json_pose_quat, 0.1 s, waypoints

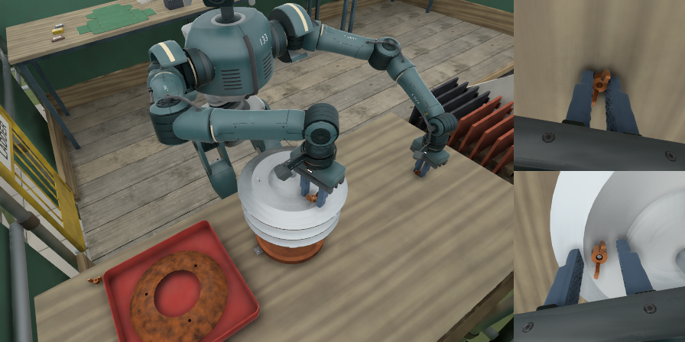R 561 -102 275, 0 0 -100, -98 -19 0, 36. L 549 418 15, 1 0 -100, -99 14 -1, 14. Base. Camera 871 -412 829, -60 33 -73, 54 84 -7
{"right": {"position": [0.561, -0.102, 0.275], "rotation": [0.000, -0.771, 0.637, -0.002], "gripper": 0.036}, "left": {"position": [0.549, 0.418, 0.015], "rotation": [0.004, -0.656, 0.755, -0.001], "gripper": 0.014}, "base": [0.000, 0.000, 0.000]}

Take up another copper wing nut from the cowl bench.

{"right": {"position": [0.562, -0.102, 0.275], "rotation": [0.000, -0.769, 0.639, -0.002]}, "left": {"position": [0.549, 0.418, 0.014], "rotation": [0.002, -0.654, 0.757, -0.002], "gripper": 0.000}}
